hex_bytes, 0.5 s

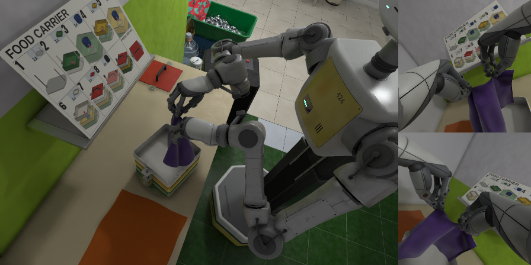R 16 631 488, -40 88 -28, -84 -47 -27, 1, tips 18 44 134, 26 57 137, 6 65 133, -11 56 131. L 24 630 396, -45 87 19, 88 47 -10, 0, tips 18 -47 133, 28 -56 136, 7 -58 133, -11 -51 131. Base. Camera 1817, 11 83 54, 99 -14 0

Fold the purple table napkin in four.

81D807807800800800FFF8008008008008008008008008008008008007E28057FB800800800FF48007FF80080080080080080080080080080096BBAC917
